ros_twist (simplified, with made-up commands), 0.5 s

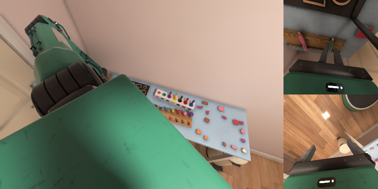R 408 -559 255, 0 0 -100, 0 100 0, 110. L 181 733 60, -23 36 -90, -85 -53 0, 22. Base. Head 52 57. Camera 96 56 863, 33 43 -84, 79 -62 0

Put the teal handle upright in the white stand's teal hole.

right_twist: {linear: {x: 0.000, y: 0.000, z: 0.000}, angular: {x: 0.00, y: 0.00, z: 0.00}}
right_gripper: {position: 0.110}
left_twist: {linear: {x: -0.016, y: 0.024, z: -0.059}, angular: {x: 0.00, y: 0.00, z: 0.00}}
left_gripper: {position: 0.022}
cmd_vel: {linear: {x: 0.000, y: 0.000}, angular: {z: 0.000}}
head: {pan: 0.00, tilt: 0.00}
